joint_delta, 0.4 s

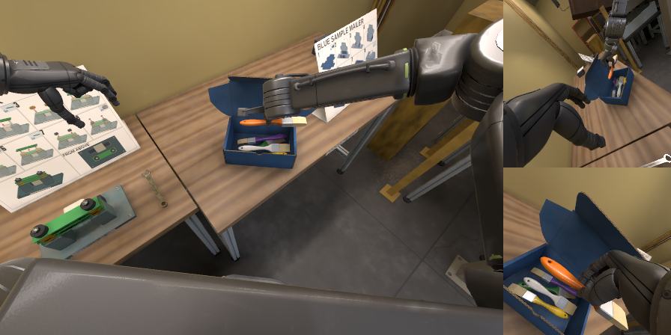R joints 104 16 -119 100 51 -61 98, 563 5 199, 10 0 -99, 99 8 10, 5, tips 12 27 104, 20 45 106, 5 46 106, -9 36 47, -18 35 43. L joints 122 102 -100 126 108 -64 -14, 393 335 354, 13 -11 -98, -76 63 -18, 60, tips 12 -3 105, 20 -75 106, 5 -76 106, -8 -34 55, -18 -33 50. Torso joints 849. Base. Head 6 57. Camera 122 9 625, 54 5 -84, 10 -99 0

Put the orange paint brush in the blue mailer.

R310421520289349574475495t504534482i495480490m499484490r500499500l500499501 L505502494502498501500499t500499500i500500500m500500500r500500500l500500499 T501 B500500500
